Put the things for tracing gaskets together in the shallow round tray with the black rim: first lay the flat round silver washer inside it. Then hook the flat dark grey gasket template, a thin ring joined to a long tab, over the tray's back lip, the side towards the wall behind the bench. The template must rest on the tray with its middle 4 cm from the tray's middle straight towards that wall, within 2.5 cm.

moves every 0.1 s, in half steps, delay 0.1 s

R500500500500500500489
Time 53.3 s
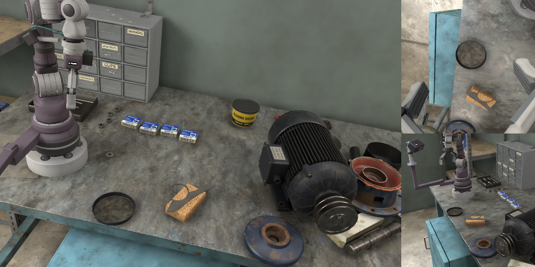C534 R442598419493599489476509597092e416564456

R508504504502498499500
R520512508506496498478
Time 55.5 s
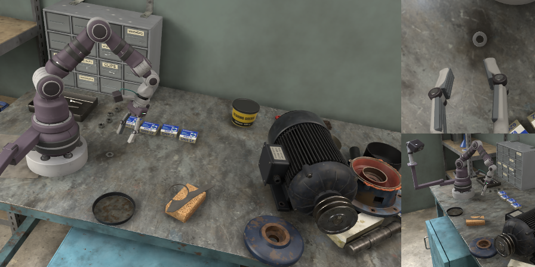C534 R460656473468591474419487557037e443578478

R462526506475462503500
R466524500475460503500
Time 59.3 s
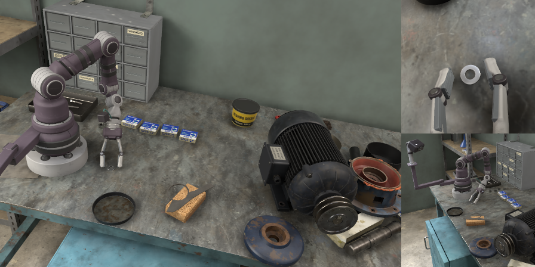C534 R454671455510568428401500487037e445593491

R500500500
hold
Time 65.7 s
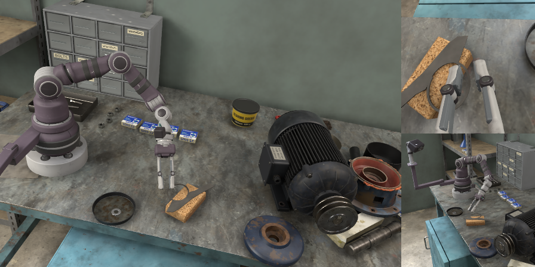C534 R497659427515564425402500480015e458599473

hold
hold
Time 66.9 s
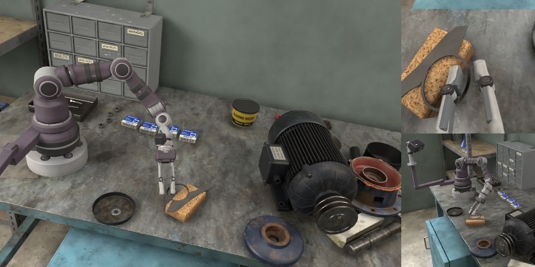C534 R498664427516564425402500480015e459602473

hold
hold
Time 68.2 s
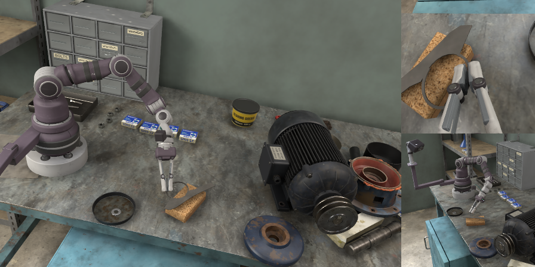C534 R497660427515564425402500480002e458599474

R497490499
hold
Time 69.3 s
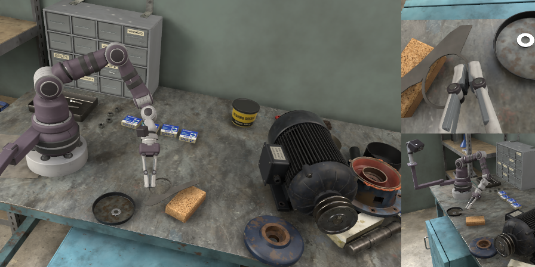C534 R481661428512564424401501485002e454591475

R371516507501514502500
R381518506499512503500
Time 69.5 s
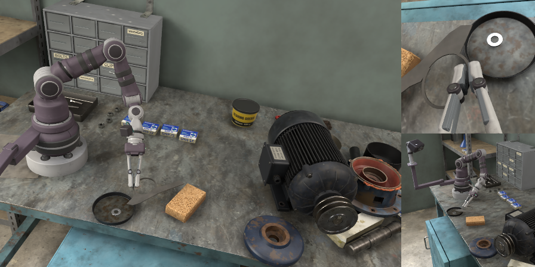C534 R470662428509564424401501489002e453589477

R400520505499512503500
R433526503
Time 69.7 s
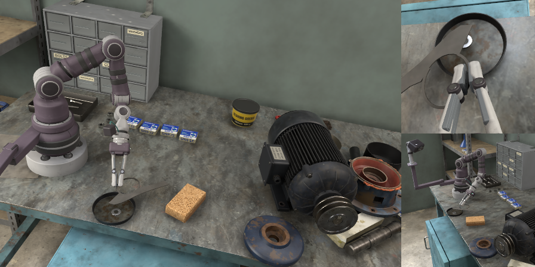C534 R460664428506564423400500492002e452590478

R462530501500506500500
R485524501
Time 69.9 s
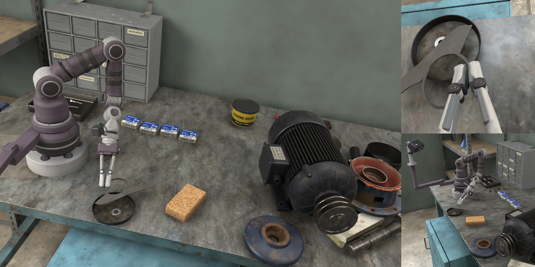C534 R454666429504563423400500495002e453593479

hold
hold
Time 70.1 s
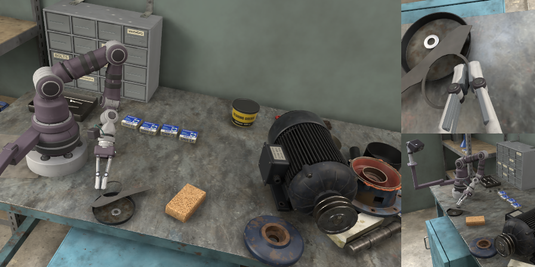C534 R453668429504563423400500495002e454595480

hold
hold
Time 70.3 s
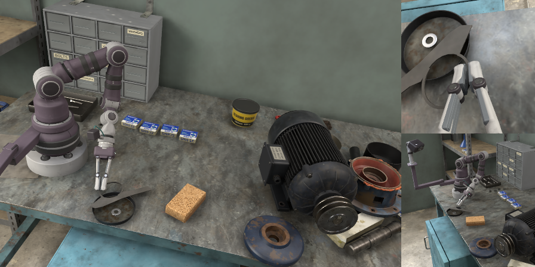C534 R453668429504564423400500496002e454595480

R500500500500500500510
R500500500500500500507
hold
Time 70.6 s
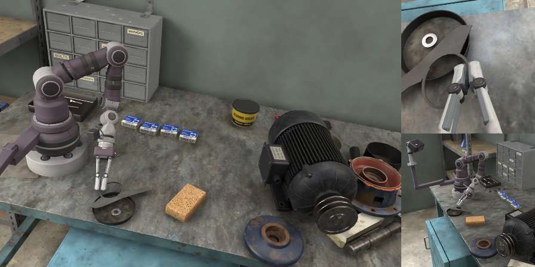C534 R453668429504564423400500496005e454595480

hold
hold
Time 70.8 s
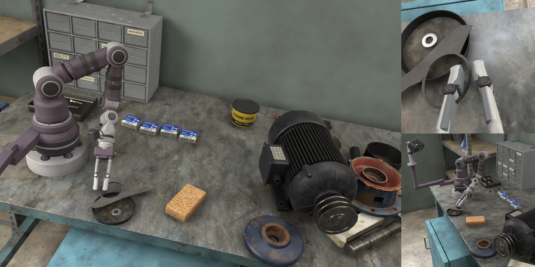C534 R453668429504564423400500496013e454595480

hold
R500494500
R502482499
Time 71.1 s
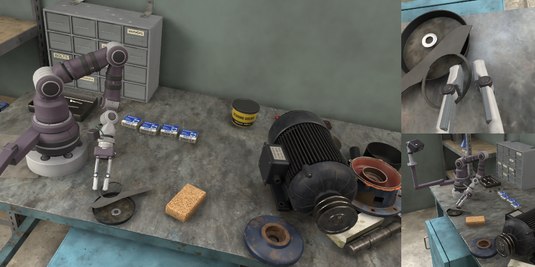C534 R453668429504564423400500496013e454594480

R504464500500500500530
R509444501
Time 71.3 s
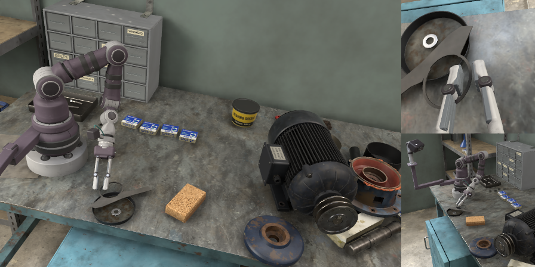C534 R453666429504564423400500496013e453592479

R513432501500500500540
R515426501500500500540
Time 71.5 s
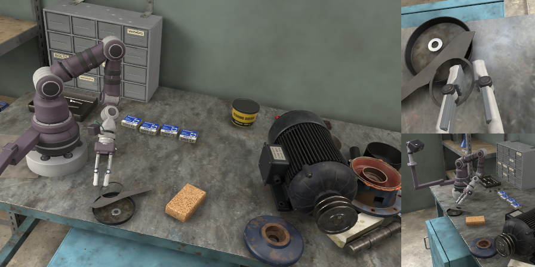C534 R454661429504564423400500495015e450586478

R515434501500500500540
R511448500498500501540
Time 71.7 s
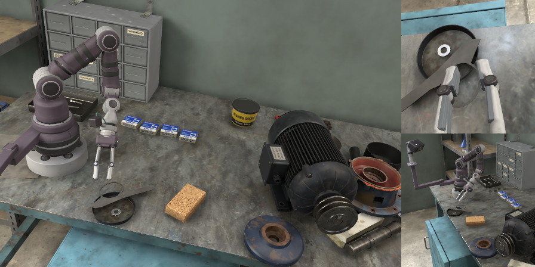C534 R455655429504564423400500495030e446580476

R506466500498500501540
R504482500500500500540
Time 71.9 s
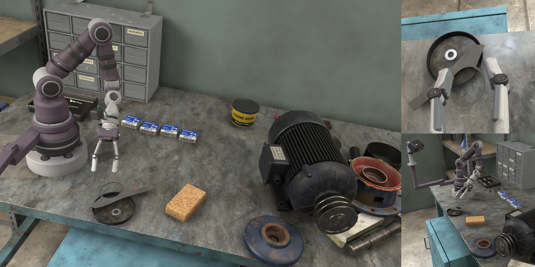C534 R456651429504564423400500495047e443577475

R502492499500500500540
hold
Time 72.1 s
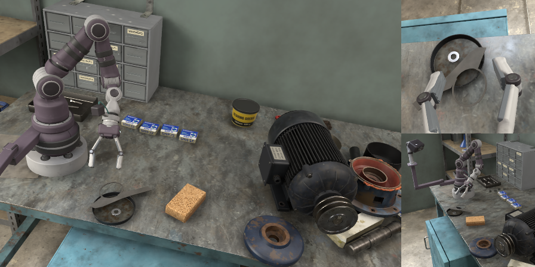C534 R456649429504564423400500495065e442576474

R500500500
hold
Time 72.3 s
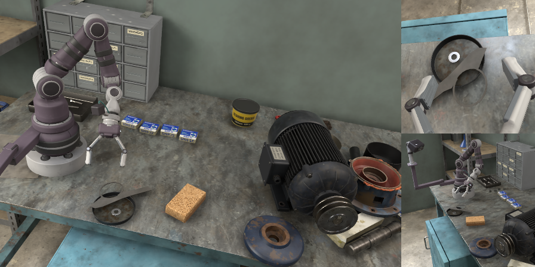C534 R456649429503564423400500495082e442576474

hold
hold
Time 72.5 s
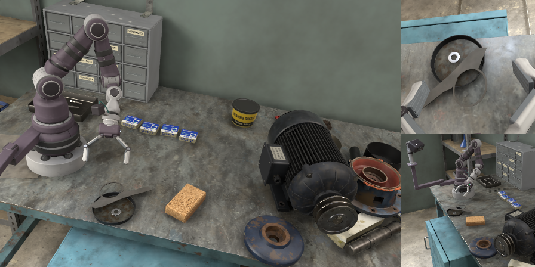C534 R456649429503564423400500495092e442576474

hold
hold
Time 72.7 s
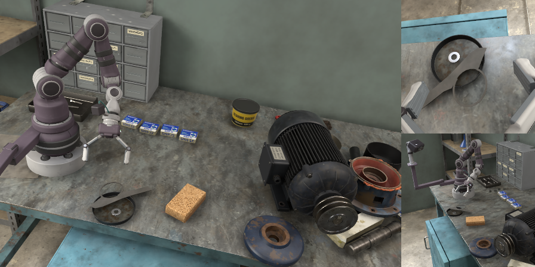C534 R456649429504564423400500495092e442576474

hold
hold
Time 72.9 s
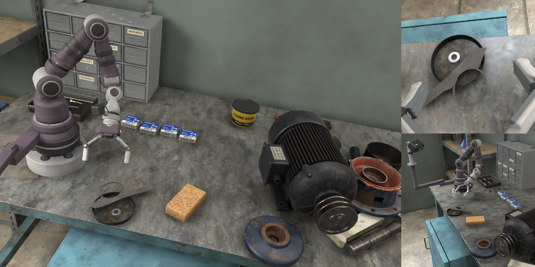C534 R456649429504564423400500495092e442576474

hold
hold
